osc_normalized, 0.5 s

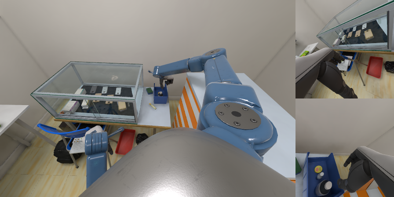R 639 -821 211, -6 -9 -99, 0 -100 9, 34, tips 21 28 176, 21 105 178, 9 61 105, -14 57 93, -30 55 84. L 506 -56 257, 0 0 -100, -100 0 0, 136, tips 21 15 175, 30 -148 177, 6 -149 178, -18 -150 173, -40 -147 146. Camera 113 -61 936, 51 -48 -71, -69 -72 0

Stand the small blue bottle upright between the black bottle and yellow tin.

[-0.036, 0.001, 0.025, 0.000, 0.000, 0.000, 0.50, 0.000, 0.000, 0.000, 0.000, 0.000, 0.000, 0.000, 0.000, 0.000, 0.000, 0.000, 0.000, 0.000, 0.000, 0.000, 0.000, -0.001, 0.000, 0.000, 0.000, 0.000, -1.00, 0.000, 0.000, 0.000, 0.000, 0.000, 0.000, 0.000, 0.000, 0.000, 0.000, 0.000, 0.000, 0.000, 0.000, 0.000]
